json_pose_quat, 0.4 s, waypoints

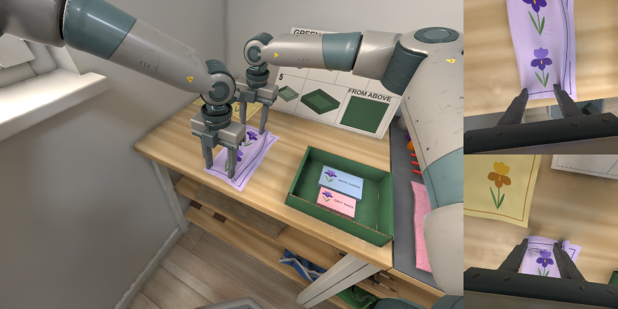R 684 -186 14, 0 1 -100, -63 -78 -1, 63. L 508 -46 14, 0 0 -100, -63 -78 0, 63. Base. Head -10 45. Camera 135 -15 447, 69 -12 -71, -17 -98 0
{"right": {"position": [0.684, -0.186, 0.014], "rotation": [0.003, -0.943, 0.334, 0.000], "gripper": 0.063}, "left": {"position": [0.508, -0.046, 0.014], "rotation": [0.001, -0.943, 0.333, 0.001], "gripper": 0.063}, "base": [0.000, 0.000, 0.000], "head": [-0.174, 0.784]}

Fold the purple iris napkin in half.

{"right": {"position": [0.679, -0.193, 0.014], "rotation": [0.002, -0.943, 0.334, 0.001], "gripper": 0.075}, "left": {"position": [0.504, -0.052, 0.013], "rotation": [0.001, -0.943, 0.333, 0.002], "gripper": 0.075}}
